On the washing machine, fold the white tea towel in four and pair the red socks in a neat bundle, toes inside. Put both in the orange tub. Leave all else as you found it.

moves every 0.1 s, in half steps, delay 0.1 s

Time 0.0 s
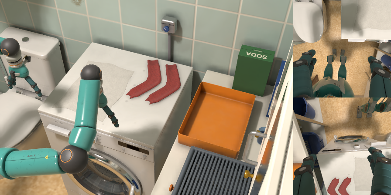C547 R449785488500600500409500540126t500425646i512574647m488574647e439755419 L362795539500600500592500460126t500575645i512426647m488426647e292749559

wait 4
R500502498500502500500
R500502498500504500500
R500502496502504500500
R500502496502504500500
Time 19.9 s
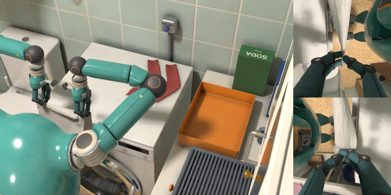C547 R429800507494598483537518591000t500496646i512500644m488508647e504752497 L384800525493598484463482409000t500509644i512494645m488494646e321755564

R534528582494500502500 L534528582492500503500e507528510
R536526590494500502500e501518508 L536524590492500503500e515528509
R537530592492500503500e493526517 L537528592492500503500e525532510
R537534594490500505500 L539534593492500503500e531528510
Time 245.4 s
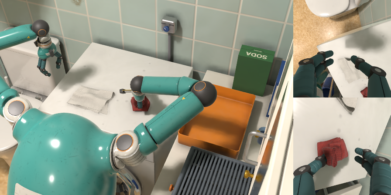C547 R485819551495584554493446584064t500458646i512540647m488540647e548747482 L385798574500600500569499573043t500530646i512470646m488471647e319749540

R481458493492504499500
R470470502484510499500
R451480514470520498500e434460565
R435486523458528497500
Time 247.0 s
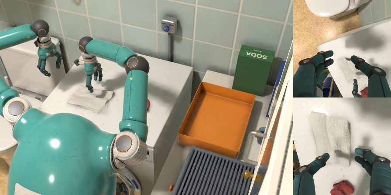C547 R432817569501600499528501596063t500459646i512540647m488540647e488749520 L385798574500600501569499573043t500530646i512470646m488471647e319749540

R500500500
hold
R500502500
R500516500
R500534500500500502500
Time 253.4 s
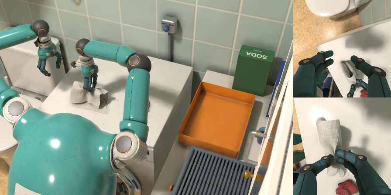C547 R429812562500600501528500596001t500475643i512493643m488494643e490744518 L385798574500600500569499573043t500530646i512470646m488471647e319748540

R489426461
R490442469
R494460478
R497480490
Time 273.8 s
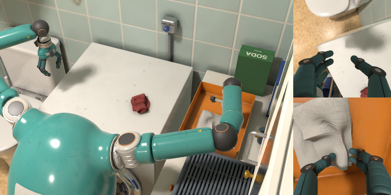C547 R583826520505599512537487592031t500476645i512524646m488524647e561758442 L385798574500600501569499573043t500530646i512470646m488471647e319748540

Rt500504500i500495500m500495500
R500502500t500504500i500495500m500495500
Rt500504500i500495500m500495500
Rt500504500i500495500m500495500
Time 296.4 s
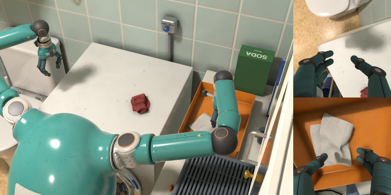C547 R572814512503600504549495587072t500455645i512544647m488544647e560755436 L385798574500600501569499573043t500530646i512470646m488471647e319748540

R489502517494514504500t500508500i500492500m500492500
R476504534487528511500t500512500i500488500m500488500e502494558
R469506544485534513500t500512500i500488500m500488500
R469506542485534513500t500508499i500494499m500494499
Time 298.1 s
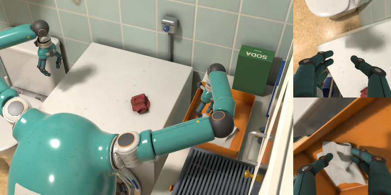C547 R559822522488599490577515561045t500468645i512530647m488531646e560757454 L385798574500600501569499573043t500530646i512470646m488471647e319748540

R491512485500490502500
R491508485500482500500
R493508482500480500500
R493508482500480500500
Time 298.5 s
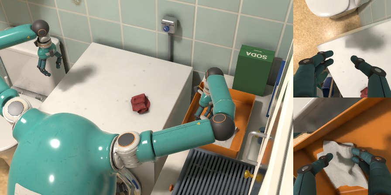C547 R557825519489599489570516569045t500468645i512531647m488531646e561757451 L385798574500600500569499573043t500530646i512470646m488471647e319748540

R495508482500480500500
R495508482500480500500
R495510482500482500500
R495510484500484500500
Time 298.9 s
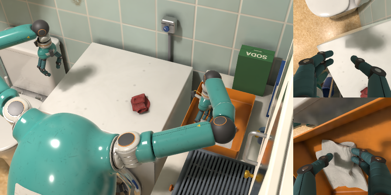C547 R556826515491599488560515579045t500468645i512531646m488531646e561758448 L385798574500600501569499573043t500530646i512470646m488471647e319748540

R497510486500486500500
R497508488500488500500
R497506492498492500500
hold
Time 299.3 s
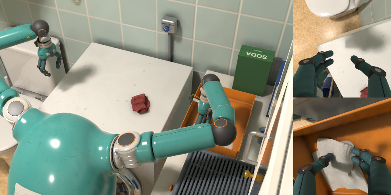C547 R555828513492599487553515584045t500468645i512531647m488531646e561758447 L385798574500600500569499573043t500530646i512470646m488471647e319748540

hold
hold
R502480502t500491500i500509500m500509500
R504462504502496500500t500488500i500512500m500512500
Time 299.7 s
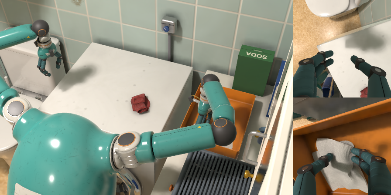C547 R555828513492599486552516584046t500468645i512531647m488531646e561758447 L385798574500600501569499573043t500530646i512470646m488471647e319748540

R506462502504478502500
R508476493506458502500
R507486489508444499500
R509492487508438499500
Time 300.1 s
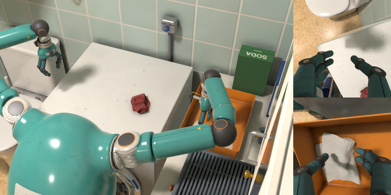C547 R557821512494599489533513593068t500457645i512542647m488542646e561757445 L385798574500600500569499573043t500530646i512470646m488471647e319748540

R509494487508436499500
R509494487508434501500
R509494487508436501500
R509494487510438499500
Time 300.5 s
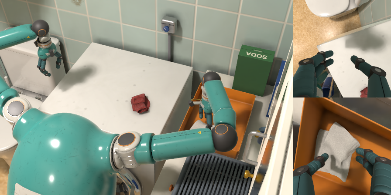C547 R559820510498600493486507599068t500457645i512542647m488542646e561756440 L385798574500600500569499573043t500530646i512470646m488471647e319748540

R509494489508442499500
R507496489506450500500
R504498494504470500500
hold
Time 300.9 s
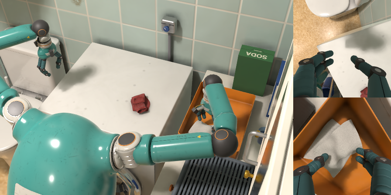C547 R560818507501600499449501586068t500457645i512542647m488542646e560756434 L385798574500600500569499573043t500530646i512470646m488471647e319748540

hold
R505514510500500502500
R507530516
R505534514
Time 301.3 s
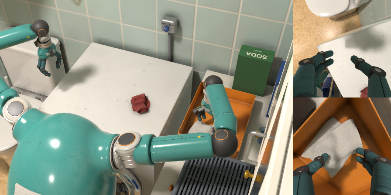C547 R561820508500600499448501585068t500457645i512542647m488542646e560756434 L385798574500600501569499573043t500530646i512470646m488471647e319748540

R502530506
R500528498
R495526492
R495522492
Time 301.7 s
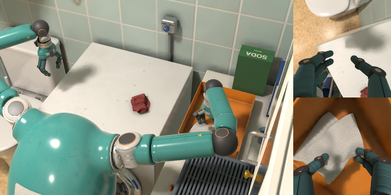C547 R561827509500600499448501585068t500457645i512543647m488542646e561757436 L385798574500600501569499573043t500530646i512470646m488471647e319748540

R498520494
R500512498
R500506498
hold
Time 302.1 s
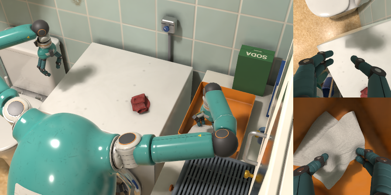C547 R561830508500600500448500585069t500457645i512543646m488542646e561758435 L385798574500600501569499573043t500530646i512470646m488471647e319748540

hold
Rt500500501
Rt500491501i500509501m500508500
R502504496t500482500i500517500m500514500
R504504494t500480499i500519500
R506506494t500484498i500517499
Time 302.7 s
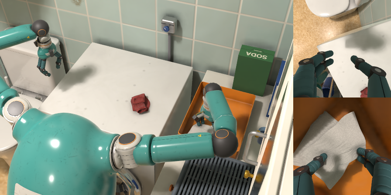C547 R561829508500600500448500585081t500450646i512547647m488549647e561757435 L385798574500600500569499573043t500530646i512470646m488471647e319748540

R504506494t500491498i500513499m500503500
R504504494498500498500i500510499
R504504494t500505501i500505499
R504502496t500507501i500502499
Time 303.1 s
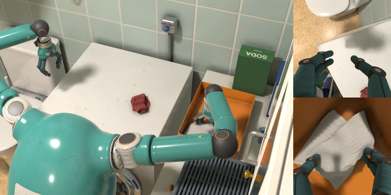C547 R562830507500600500448500585109t500435644i512564646m488557646e560757434 L385798574500600501569499573043t500530646i512470646m488471647e319748540

R504502496t500511502i500497501m500496501
R504502494498500500500t500516501i500488503m500490501
Rt500523500i500480503m500483501
Rt500526499i500475503m500481500
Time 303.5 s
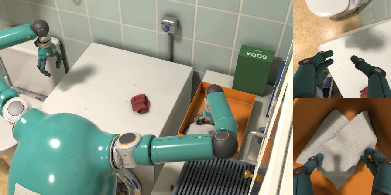C547 R562830506500600499447500585096t500446646i512564646m488554647e560757433 L385798574500600501569499573043t500530646i512470646m488471647e319748540

R502504498t500517499i500481502m500487500
Rt500505499i500488500m500495499
Rt500497500i500493499m500500499
Rt500504499i500486498m500492498
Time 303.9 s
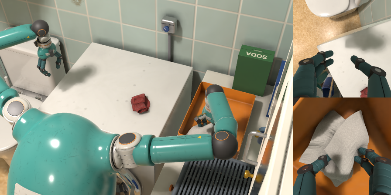C547 R562829506499600500447500585057t500468645i512548648m488537647e560757433 L385798574500600501569499573043t500530646i512470646m488471647e319748540

Rt500503499i500489499m500494499
Rm500496500
Rt500501500i500494500m500498500
hold
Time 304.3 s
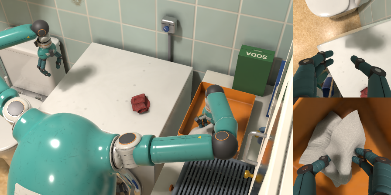C547 R563830506500600500448500585049t500470644i512541646m488531646e560757433 L385798574500600500569499573043t500530646i512470646m488471647e319748540

Rt500500501i500496500m500500501
R502504498t500499501m500501501
R504504496t500489502i500505501m500511502
R506504494t500475501i500517501m500524501
R505504492t500472500i500522501m500530500
R503504492500500500500t500474498i500521500
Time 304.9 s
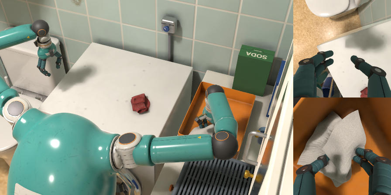C547 R563829505500600499447500585066t500459647i512544647m488541648e560757432 L385798574500600501569499573043t500530646i512470646m488471647e319748540

R504504494t500486498i500517498
R504500496t500494499i500511498
R504490496t500499500i500507498
R502476496498500498500t500501500
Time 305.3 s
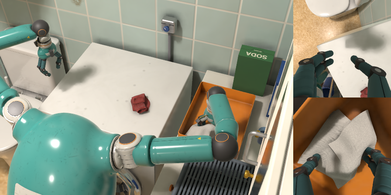C547 R564829503500600500447500585113t500435645i512568646m488562647e560757430 L385798574500600500569500573043t500530646i512470646m488471647e319748540

R502462498i500497500
R500452502i500494501
R498448506
R495452508
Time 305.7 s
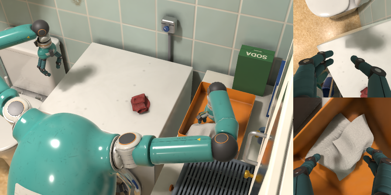C547 R564821503500600499447501585111t500436645i512565646m488562647e559755430 L385798574500600501569499573043t500530646i512470646m488471647e319748540

R493462511
R495472510
R496486506
hold
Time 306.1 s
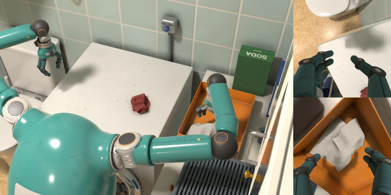C547 R563813505500600499447501585110t500436645i512564646m488562647e559755431 L385798574500600501569499573043t500530646i512470646m488471647e319748540

hold
R502520498
R504542496
R504552494502500500500
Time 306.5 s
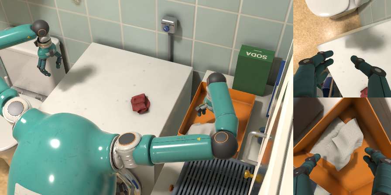C547 R563815505500600499447501585110t500436645i512564646m488562647e559755431 L385798574500600501569499573043t500530646i512470646m488471647e319748540

R504552494
R504544496
R502536498
R502528500
